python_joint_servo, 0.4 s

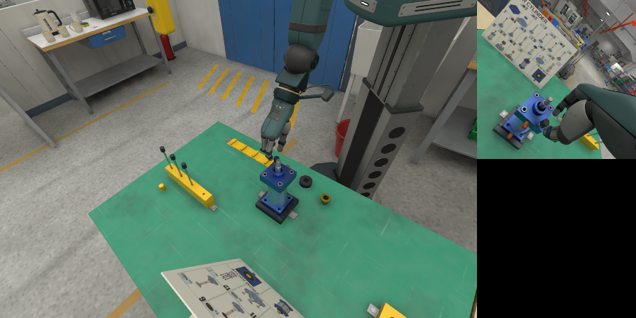R joints -44 58 108 -23 0, 441 389 204, 0 0 -100, 72 69 0, 14, tips 15 27 125, 15 68 125, 6 43 74. Torso joints 937. Base. Camera 514 822 645, 5 -69 -72, -99 4 -11
arm.servo_j([-0.767, 1.017, 1.881, -0.403, -0.001])
arm.gripper.move(0.014)
arm.move_thumb(0.015, 0.027, 0.125)
arm.move_index(0.015, 0.068, 0.125)
arm.move_middle(0.006, 0.043, 0.074)
torso.move(0.937)
base.move(0.000, 0.000, 0.000)

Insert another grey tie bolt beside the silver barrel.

arm.servo_j([-0.664, 1.031, 1.721, -0.256, -0.004])
arm.move_middle(0.006, 0.044, 0.074)
